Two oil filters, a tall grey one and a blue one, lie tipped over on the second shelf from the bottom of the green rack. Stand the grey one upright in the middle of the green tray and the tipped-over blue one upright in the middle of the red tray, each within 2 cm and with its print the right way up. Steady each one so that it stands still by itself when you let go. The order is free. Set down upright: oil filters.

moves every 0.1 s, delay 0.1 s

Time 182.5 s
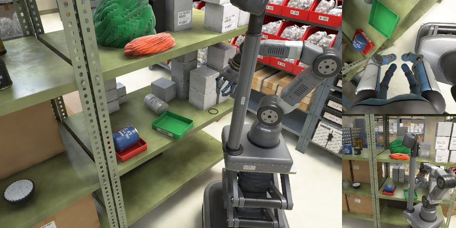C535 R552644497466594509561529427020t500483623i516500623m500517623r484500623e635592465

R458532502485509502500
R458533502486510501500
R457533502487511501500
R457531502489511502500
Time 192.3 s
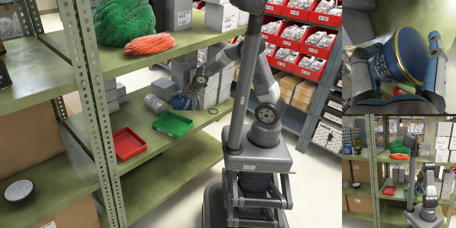C535 R522688549471588539481534408085t500450623i578500621m500548623r421500620e579592496

R527510513502507497500
R517512508501505498500
R511512504
R507511502501501500500
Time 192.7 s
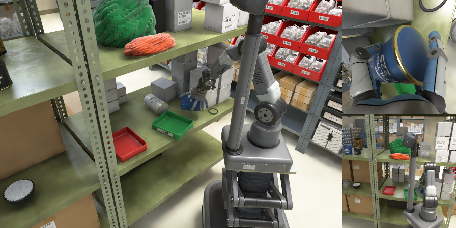C535 R532693555478588543473537411085t500450623i578500621m500548623r421500620e581592499

R504510501
R502509499
R502508498500500500500
R502507498
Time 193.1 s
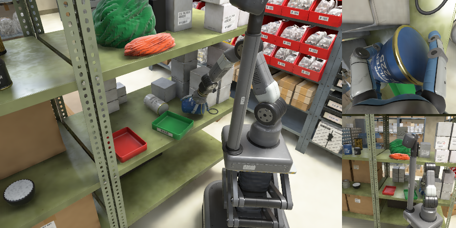C535 R534699555478587543473537411085t500450623i578500621m500548623r421500620e578594502

R501506499
R501504499
R501503498499500501500
R501503498
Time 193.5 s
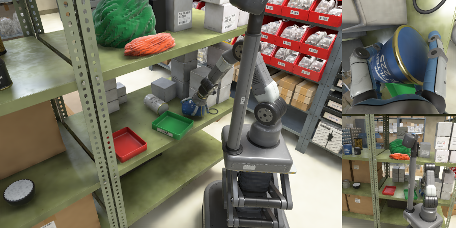C535 R534702555478587543473537411085t500450623i578500621m500548623r421500620e577596503

R500503498
R500502498
hold
hold
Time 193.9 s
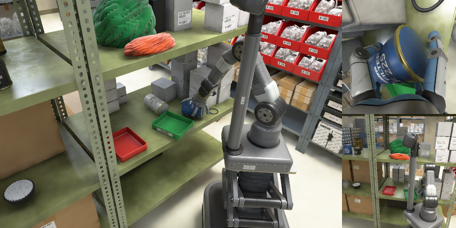C535 R534703555477588543472536411085t500450623i578500621m500548623r420500620e576596504

hold
hold
R501498499500500500500
hold
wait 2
